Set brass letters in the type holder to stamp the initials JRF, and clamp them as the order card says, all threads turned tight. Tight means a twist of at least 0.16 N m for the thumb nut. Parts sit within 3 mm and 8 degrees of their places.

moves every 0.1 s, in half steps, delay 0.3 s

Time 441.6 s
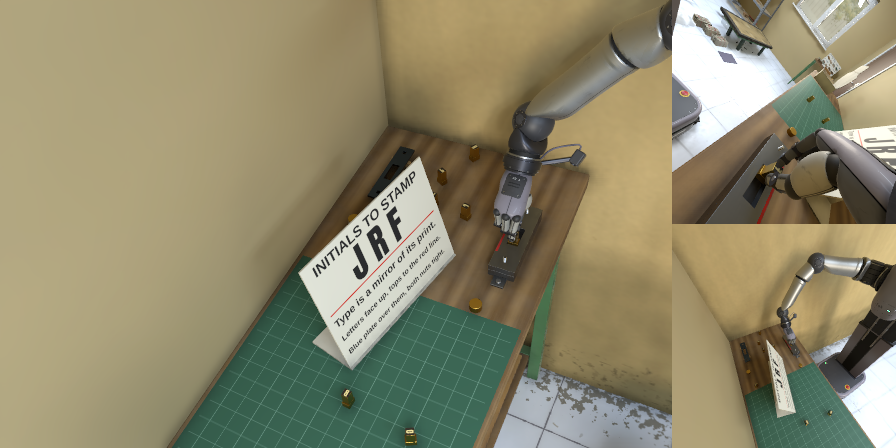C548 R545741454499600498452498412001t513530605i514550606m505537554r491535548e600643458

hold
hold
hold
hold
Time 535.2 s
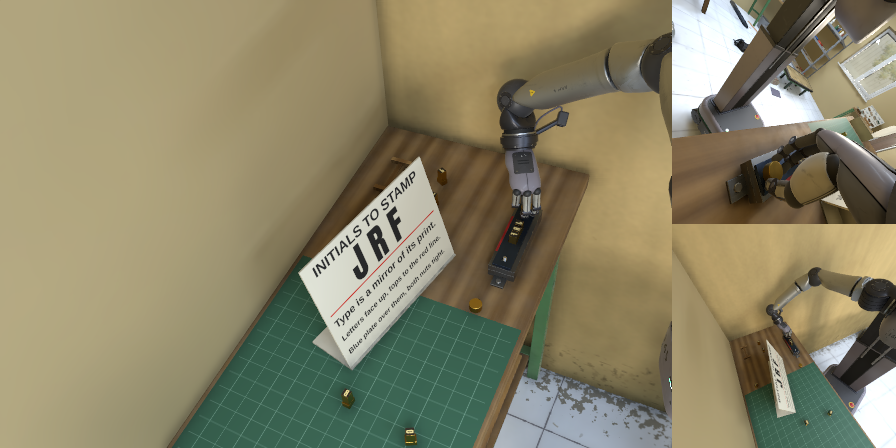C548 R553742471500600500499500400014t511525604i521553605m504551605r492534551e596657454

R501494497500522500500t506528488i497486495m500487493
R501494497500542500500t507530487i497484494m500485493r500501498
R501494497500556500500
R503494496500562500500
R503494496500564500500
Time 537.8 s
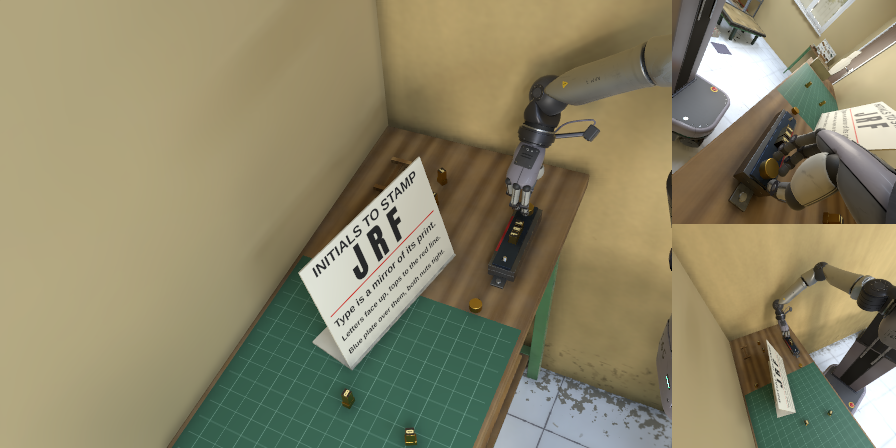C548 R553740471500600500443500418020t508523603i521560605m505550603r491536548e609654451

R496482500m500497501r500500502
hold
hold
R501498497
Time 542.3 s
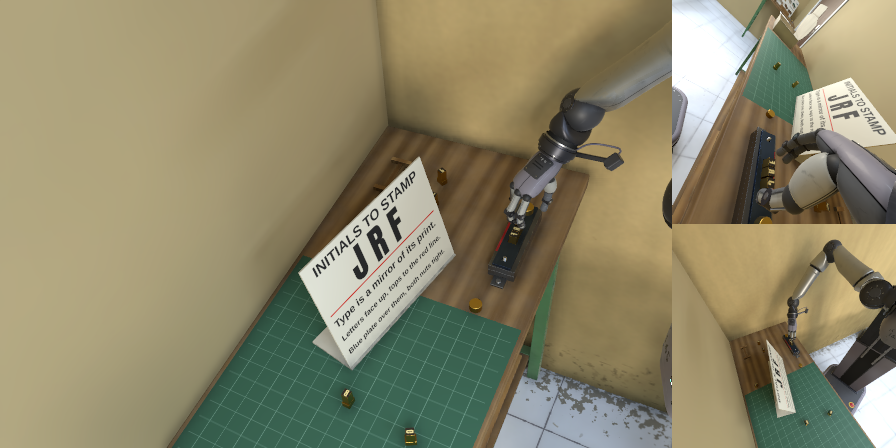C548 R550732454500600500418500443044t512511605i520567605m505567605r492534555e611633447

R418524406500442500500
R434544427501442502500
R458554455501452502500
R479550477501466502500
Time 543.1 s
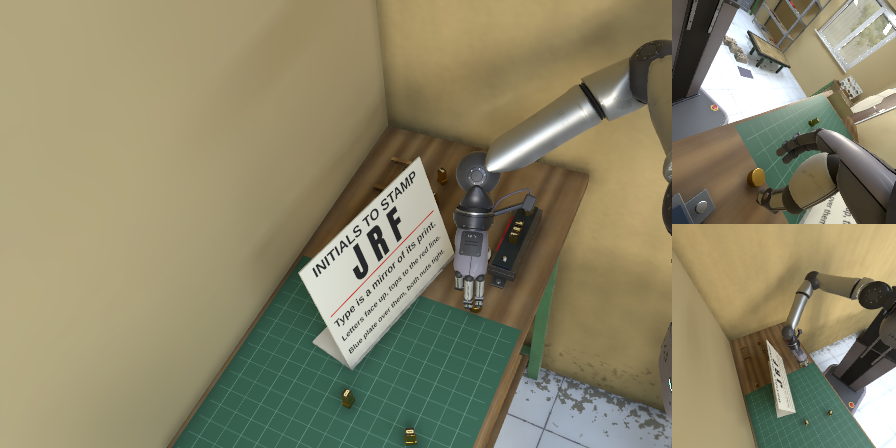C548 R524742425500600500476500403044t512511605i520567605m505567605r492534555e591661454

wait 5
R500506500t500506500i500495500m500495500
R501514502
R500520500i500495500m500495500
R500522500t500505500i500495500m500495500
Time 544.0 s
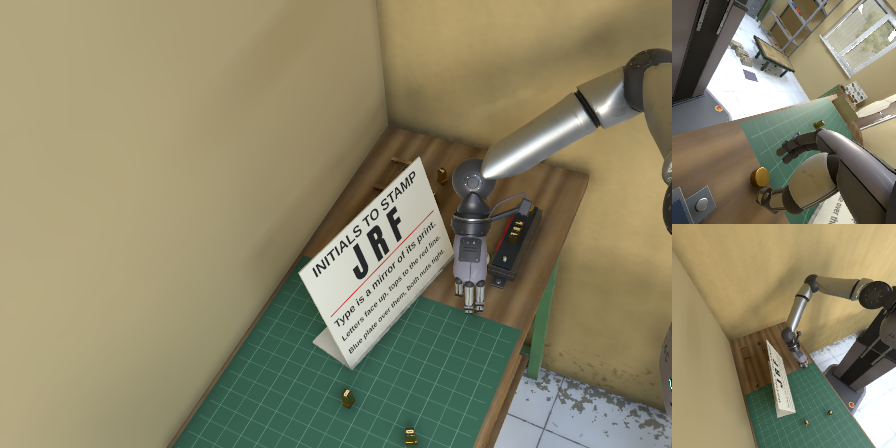C548 R524743424500600500479500402044t512511605i520567605m505567605r492534555e590663454

R499522498t500505500i500495500m500495500
R499522498t500505500i500495500m500495500
R499516498t500506500i500495500m500495500
R502510499t500506500i500495500m500494500
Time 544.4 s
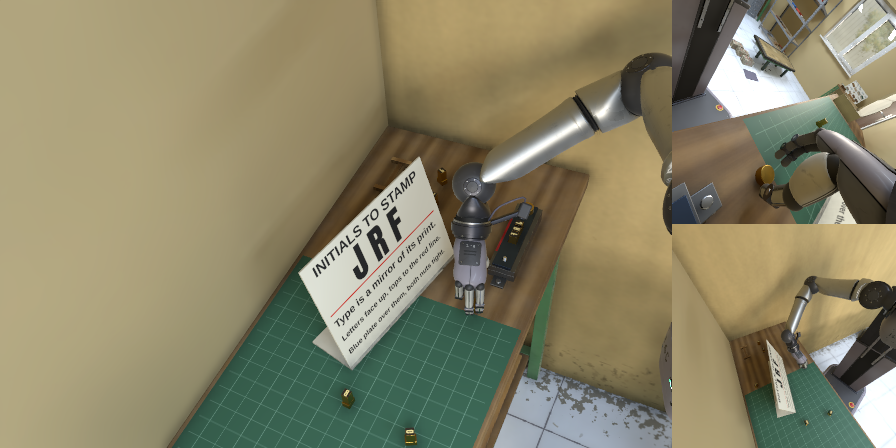C548 R524747425500600500479500402032t512517605i520561605m505561605r492534555e589665454

R502504499t500505500i500495500m500494500
R501502497t500501500i500499500m500497500
Rt501507498i499498499m500498499
Rt502512496i499496498m500496497r500500498
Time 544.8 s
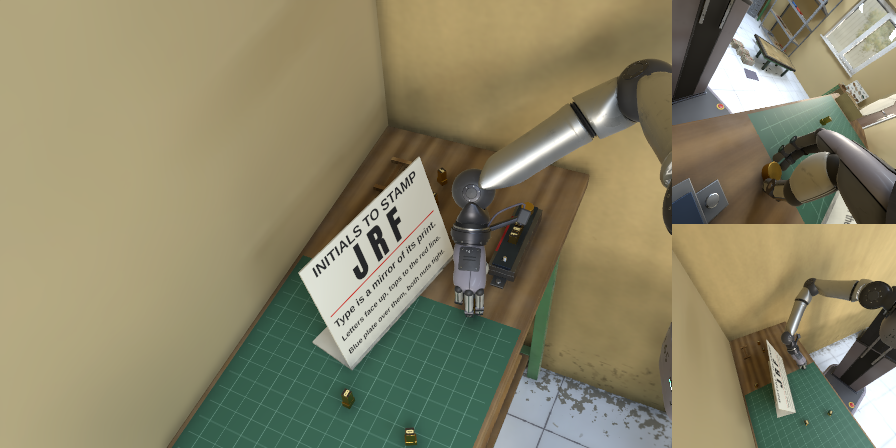C548 R524750425500600500479500402019t512523605i520555605m505555606r492534555e588667453

Rt502516495i499494498m500494497
R499500498i499493498r500500497
Rt501513496
Rr500500498
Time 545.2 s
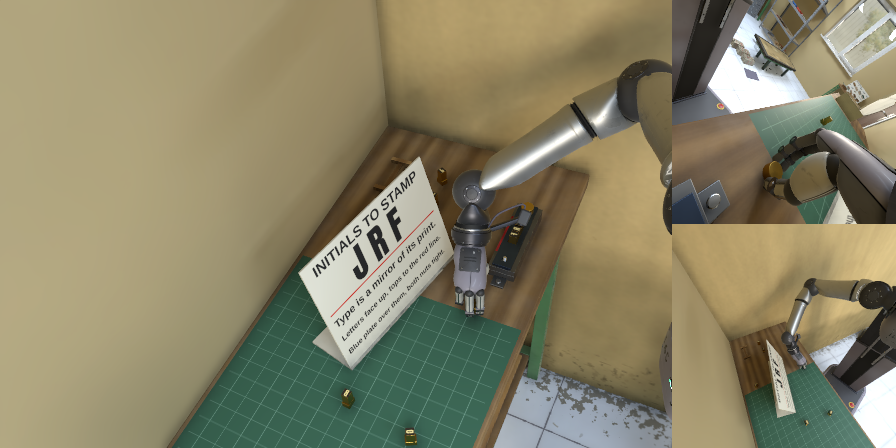C548 R524750425500600500479500402016t513525605i520555605m505554605r492534554e588667453

Rr500500498
R499496498
R499480498500496500500r500500498
R503460501500492500500
R509436509500488500500r500501498
R518420522500484500500
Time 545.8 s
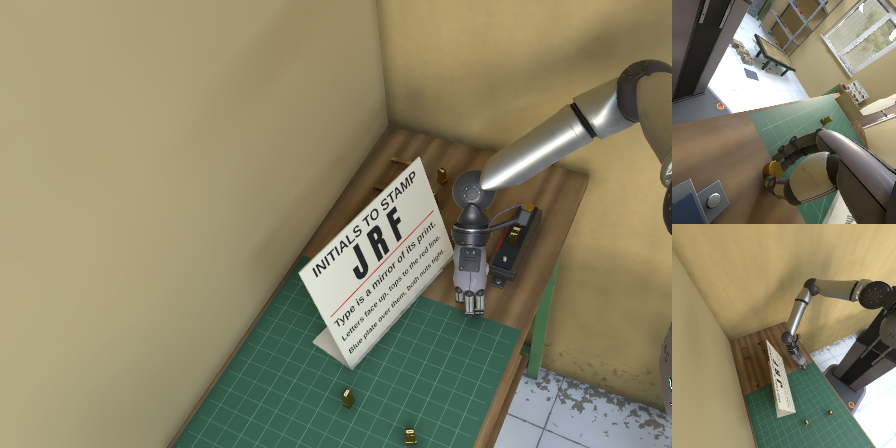C548 R524750425500600500479500402016t513526604i520555605m506554605r492534550e588667453

R539426547500482500500
R556446572500480500500
R563476580500482500500r500501499
R556500572500484500500
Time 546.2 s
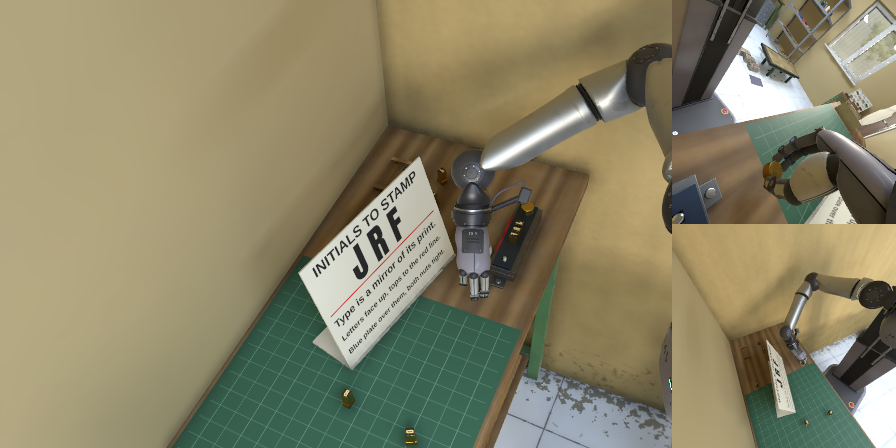C548 R526739427500600500487500401016t513526604i520555605m506554605r492535548e590661454

R539520547499488498500
R519530524501490497500
R506524508
R501512502
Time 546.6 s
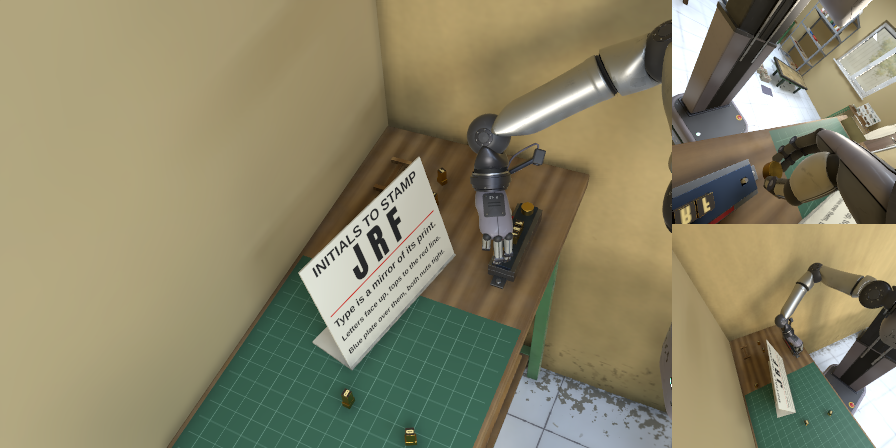C548 R537735441500600500498500400016t513526604i520555605m506554605r492536547e595652454

hold
hold
hold
hold
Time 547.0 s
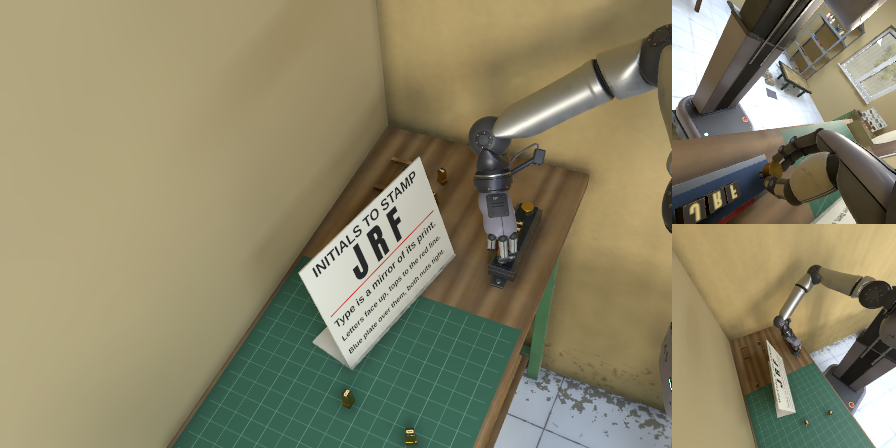C548 R538739443501600500502500400016t513526604i520555605m506554605r492536547e594654454

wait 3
R502502499
R503506501
R503508501
R500506500
R499506498
R499506498
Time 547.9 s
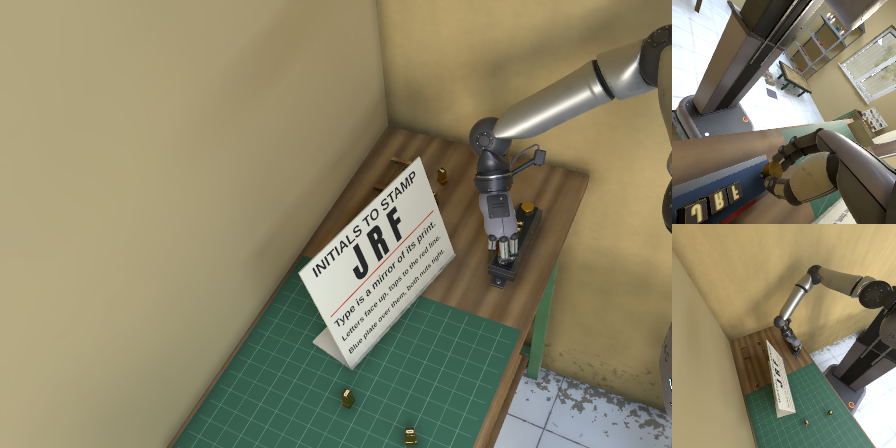C548 R539739443501600500502500400016t513526604i520555605m506554605r492536547e594654454

R499506498
R499504498
hold
hold
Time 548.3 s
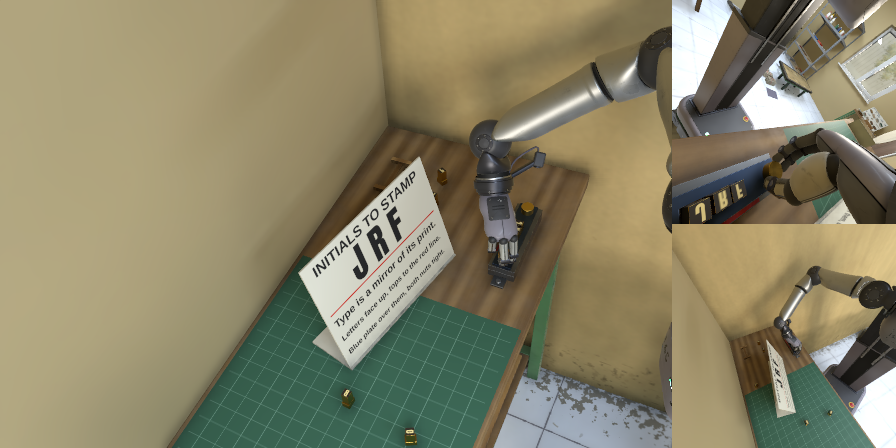C548 R539741443501600500502500400016t513526604i520555605m506554605r492536547e594655454

R499500498
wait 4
R502500499501538502500
R504500500501576502500t500514496i499492498r500501499
R505500502501608502500
R505500502500622500500
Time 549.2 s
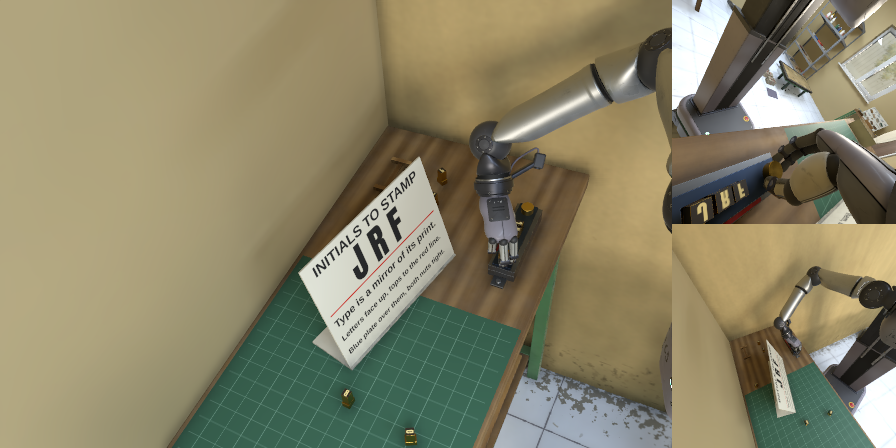C548 R539741443501600500502500400016t513526604i520555605m506553605r492536547e594655454

R504500500500630500500t503514496
R504500500500634500500
R504500498500634500500
R504500498500634500500
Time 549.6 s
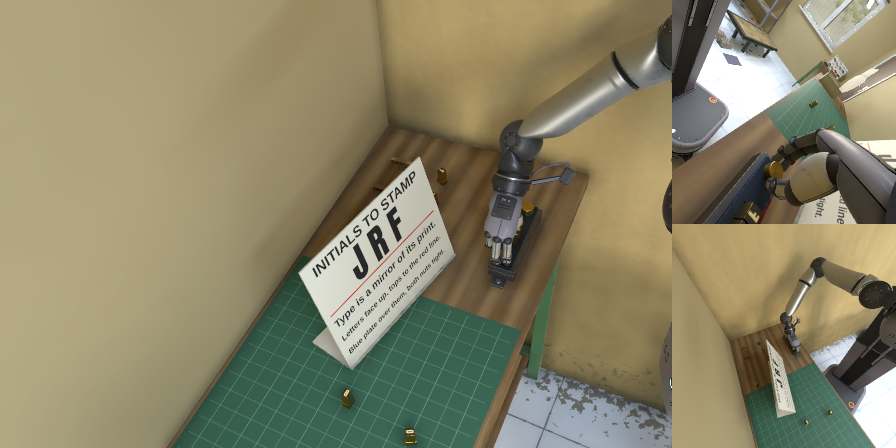C548 R539741443500600500447500415016t510526604i521554605m506554605r492537546e600645453

R503500496500632500500e526500493
R503500496500632500500t504513496m499492497
R503500496500632500500
R502500495500632500500
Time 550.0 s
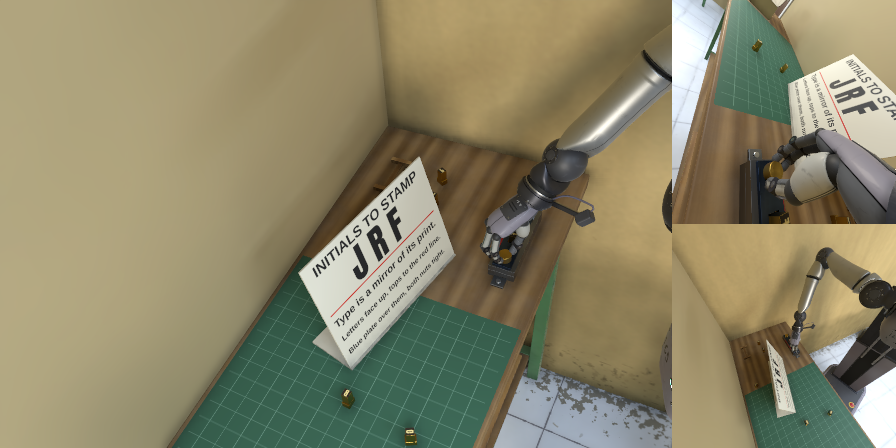C548 R539741443500600500402500482016t511526604i521554605m506554605r492537546e606638450

R500498496502632499500
R497498495501632497500
R497498495502632499500
R495498496502630499500
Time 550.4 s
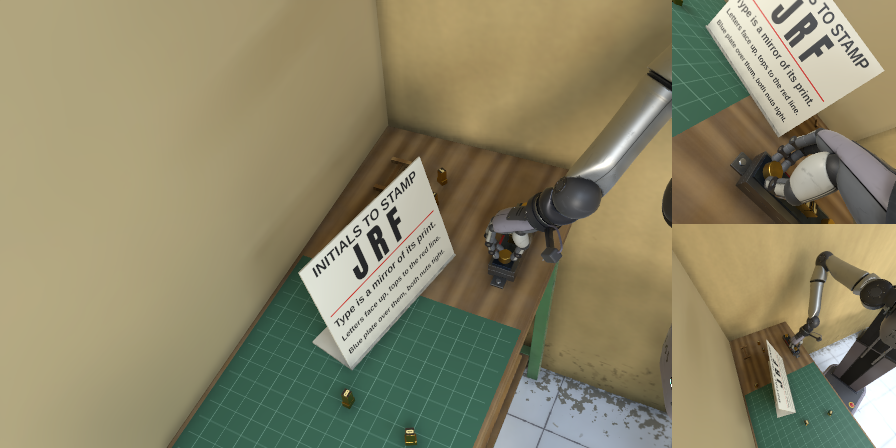C548 R540741443499600500421500561015t512526604i521554605m505553605r492537546e607644451

R496498497502630499500
R496498497502632499500
R497498499502632499500e438546494
R497498499502632499500
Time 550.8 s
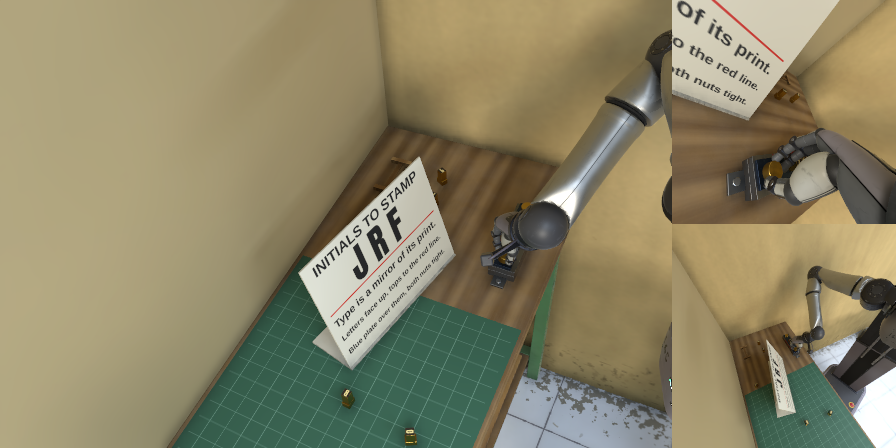C548 R539741443500600500492500600015t513526604i521554605m505553605r492537546e595657454

R497500499500632500500
R498498501500632500500t503514496m500495498
R498498501501630502500
R498500501501630502500
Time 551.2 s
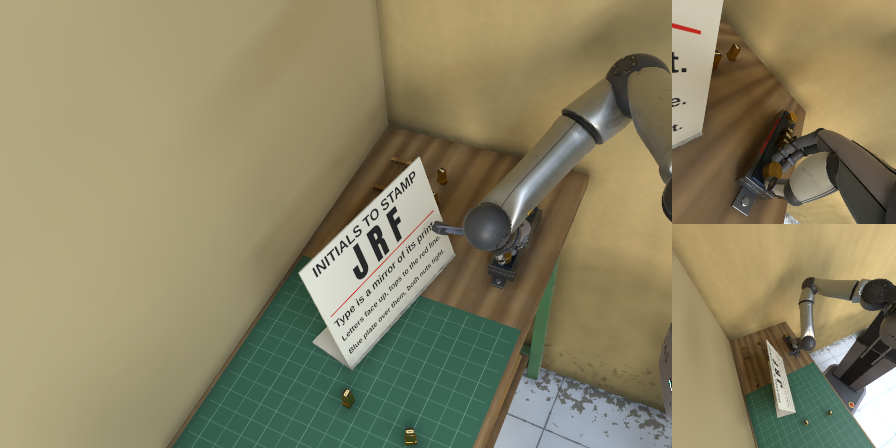C548 R539741443500600500568500573015t512525604i521554605m505553605r492537546e583665454

R498500501500632500500
R499498503500632500500
R499498503500632500500
R501500502503632501500
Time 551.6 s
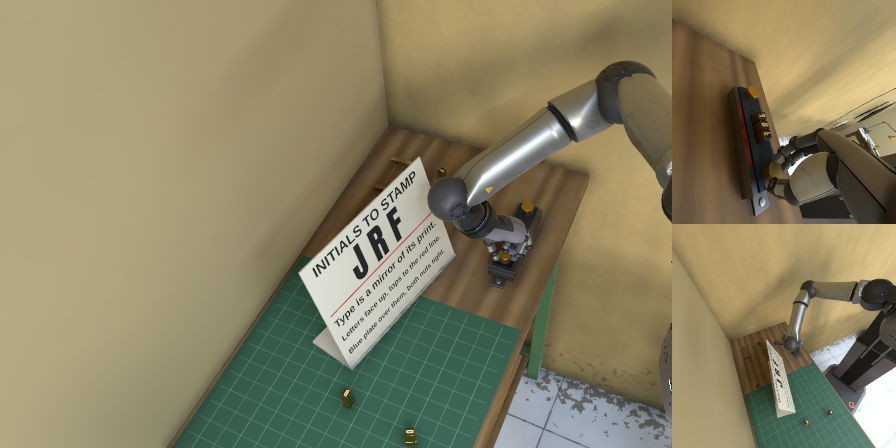C548 R539742443500600500600500500016t512525604i521554605m505553605r492537546e580667453

R501500502503632501500i498492498m500494498
R503500501501632502500
R503500501500632500500
R502500499500630500500
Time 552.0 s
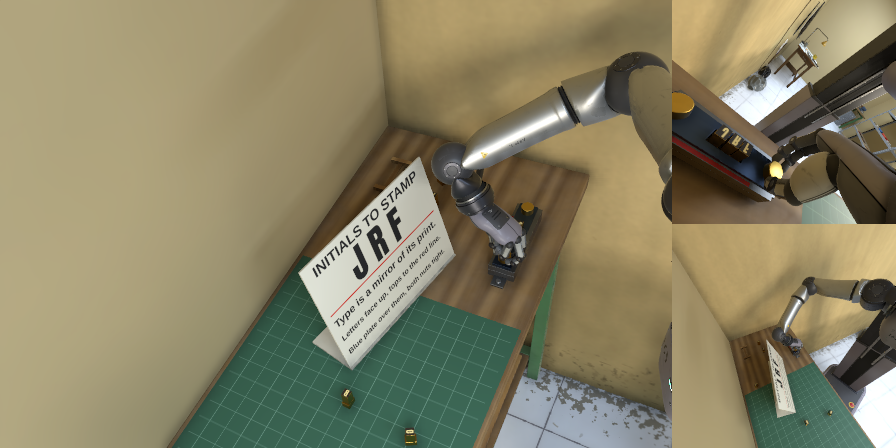C548 R539742443500600500567500426015t512526604i521554605m505553605r492537546e585663454

R501500497500622500500
R503500496501608502500
R503500496501570502500e525456491
hold
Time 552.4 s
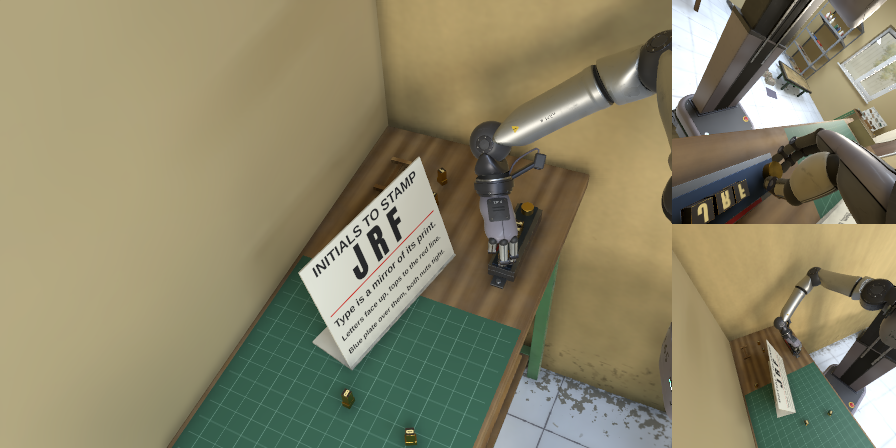C548 R539742443501600500491500400016t513525605i520554606m505553605r492537546e596655454

R500502496502508499500
hold
hold
hold
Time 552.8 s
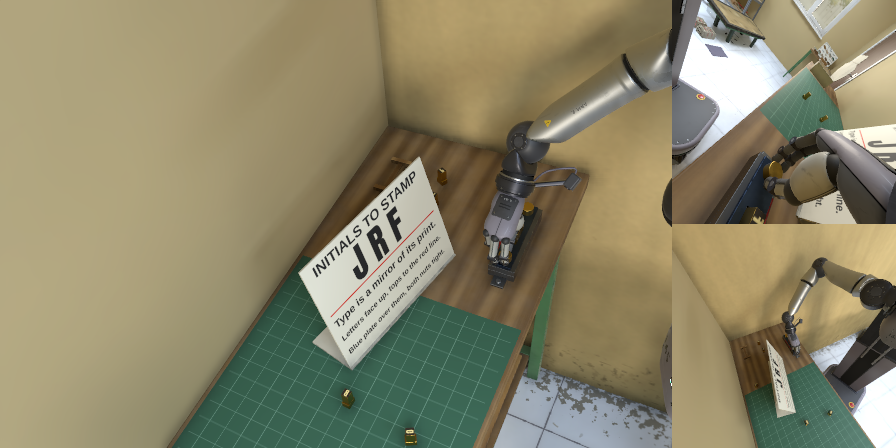C548 R539742443500600500444500417016t512525605i520554605m505553605r492537546e602648452

R501498497t502511497i499494498m500496498
R501496497500492500500t501504499i500498499m500499499
R501496497500460500500t500499500i500501500m500501500
R500496500500424500500t500498500i500502500m500502500
R500496500500394500500t500497500i500503500m500503500
